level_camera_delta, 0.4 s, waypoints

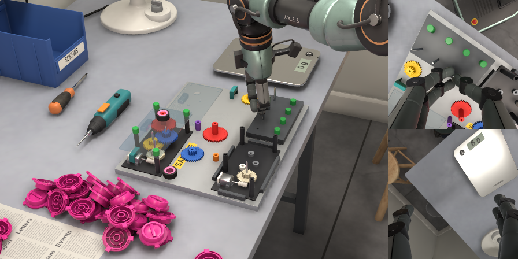R 213 519 1384, 0 100 0, -83 0 -55, 126, tips 0 -75 146, 12 74 147, -12 74 147. L 105 677 1003, 9 99 8, 11 7 -99, 0, tips 0 7 145, 12 -7 147, -12 -4 146. Base. Camera 735, -2 59 81, 100 4 0

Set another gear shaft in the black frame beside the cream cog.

R500500500500500500500 L484466454500529500500t500496499i500503499m500502500 B500500500
